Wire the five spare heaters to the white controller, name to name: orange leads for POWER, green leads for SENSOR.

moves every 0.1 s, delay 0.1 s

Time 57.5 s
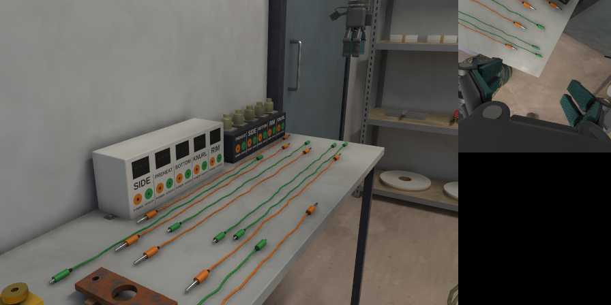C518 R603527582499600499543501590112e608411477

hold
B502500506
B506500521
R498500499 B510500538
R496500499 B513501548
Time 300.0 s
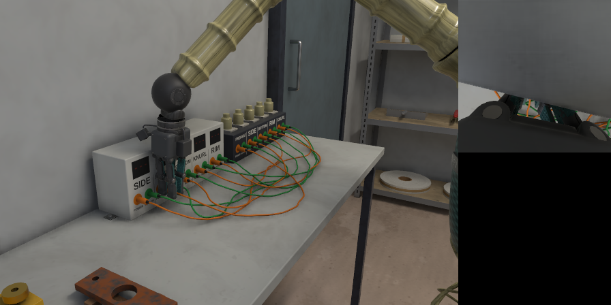C518 R464593465493600502554501584012e554460501

R506501496
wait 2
R505501496
R504501497
R503501498
R501501499
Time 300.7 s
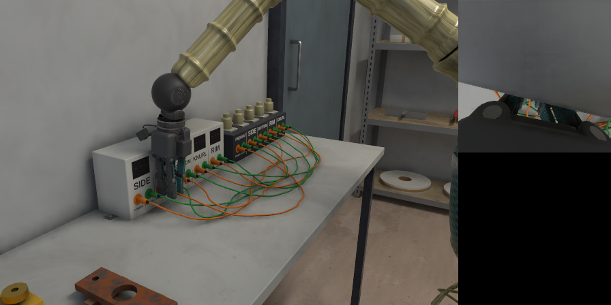C518 R464593465494600502554502584012e554460501

R500501500
R499501501
R497501502
R496501503
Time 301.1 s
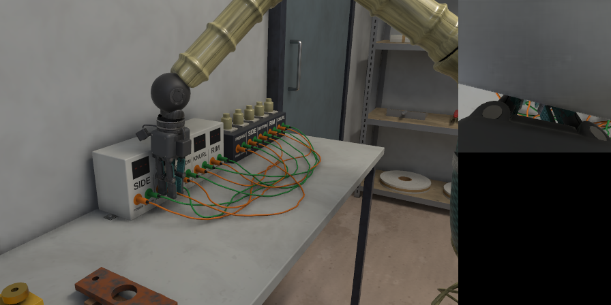C518 R464593465494600502554501584012e553461501

R495501503
R494501504
R494501504
R494501504
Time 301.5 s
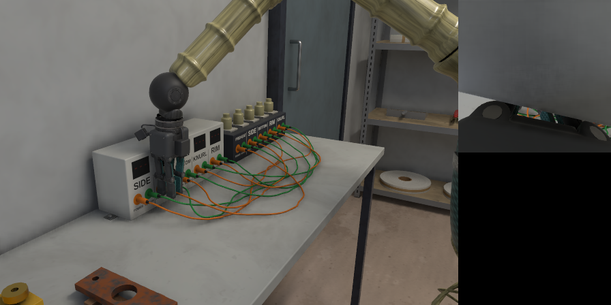C518 R464593466495600502554501584012e553461502

R493502505
R492502506
R491502506500501500500
R490502507
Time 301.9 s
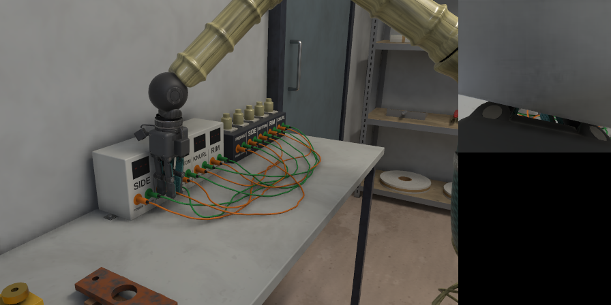C518 R463593466496600502554501584012e553462502

R490502508
R498502501500500500500
R499502500
hold
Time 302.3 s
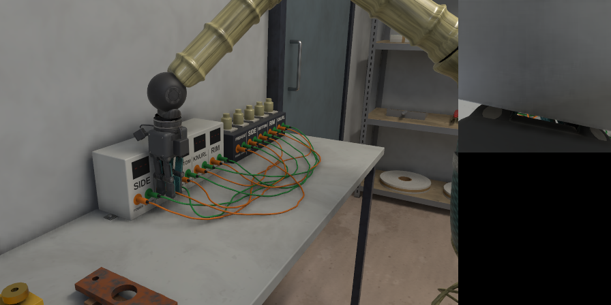C518 R463593466496600502555500584012e553462502

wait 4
R500502500
hold
hold
R500502500500500500512
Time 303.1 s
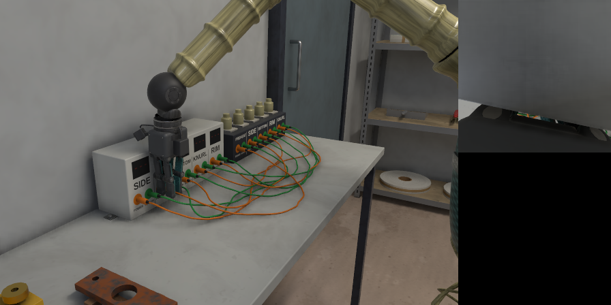C518 R463593466496600502555500584012e553462501

hold
R499501500
R500500500
R500499500
